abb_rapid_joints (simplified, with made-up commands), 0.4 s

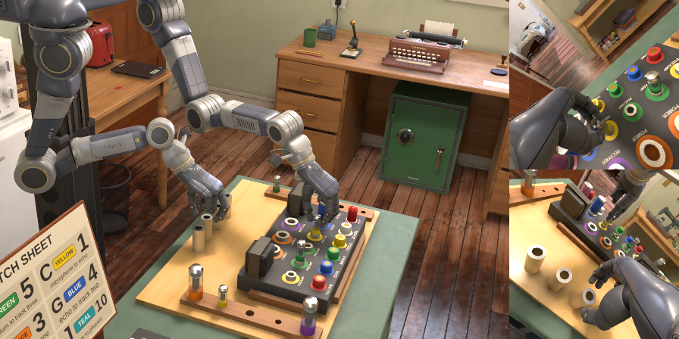R joints -19 -14 -12 116 -17 -69 24, 334 -70 929, 0 0 -100, 99 13 0, 41, tips 15 19 124, 23 75 125, 6 75 125, -10 40 66, -22 39 59. L joints -19 38 -7 60 -7 -63 20, 597 1 949, 0 0 -100, -99 13 0, 16, tips 15 -30 125, 24 -63 126, 6 -61 126, -10 -43 56, -22 -41 51. Torso joints 710. Base. Camera 894 -1287 1754, -30 83 -46, 93 37 6
T_ROB_R: MoveAbsJ [-19.3,-13.8,-11.9,116.0,-16.8,-69.3,23.7], v10, fine, tool0;
T_ROB_R: g_MoveTo 41.5;
T_ROB_R: Set_thumb [14.7,18.6,124.3];
T_ROB_R: Set_index [23.5,75.2,125.2];
T_ROB_R: Set_middle [5.9,74.8,125.4];
T_ROB_R: Set_ring [-9.7,40.4,65.9];
T_ROB_R: Set_little [-21.6,38.9,59.4];
T_ROB_L: MoveAbsJ [-18.7,38.4,-7.3,59.5,-6.7,-63.5,19.8], v10, fine, tool0;
T_ROB_L: g_MoveTo 16.4;
T_ROB_L: Set_thumb [15.1,-30.5,124.5];
T_ROB_L: Set_index [24.1,-62.9,125.6];
T_ROB_L: Set_middle [5.6,-60.7,126.0];
T_ROB_L: Set_ring [-10.4,-43.4,56.1];
T_ROB_L: Set_little [-22.3,-41.5,50.5];
Set_torso [710.2];
Set_base [0.0,0.0,0.0];

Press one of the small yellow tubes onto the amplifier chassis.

T_ROB_R: MoveAbsJ [-19.4,-15.1,-11.6,113.0,-17.3,-65.1,24.7], v60, fine, tool0;
T_ROB_R: g_MoveTo 28.3;
T_ROB_R: Set_thumb [14.8,25.4,124.3];
T_ROB_R: Set_index [23.5,68.3,125.2];
T_ROB_R: Set_middle [5.8,66.6,125.4];
T_ROB_R: Set_ring [-9.7,40.2,65.2];
T_ROB_R: Set_little [-21.4,38.9,59.6];
T_ROB_L: MoveAbsJ [-18.7,39.1,-7.0,63.5,-7.0,-68.2,19.9], v80, fine, tool0;
T_ROB_L: g_MoveTo 30.5;
T_ROB_L: Set_thumb [15.1,-22.5,124.5];
T_ROB_L: Set_index [24.2,-71.5,125.5];
T_ROB_L: Set_middle [5.6,-71.8,126.0];
T_ROB_L: Set_ring [-10.4,-42.4,59.1];
T_ROB_L: Set_little [-22.3,-40.5,53.5];
Set_base [-0.1,0.0,0.0];
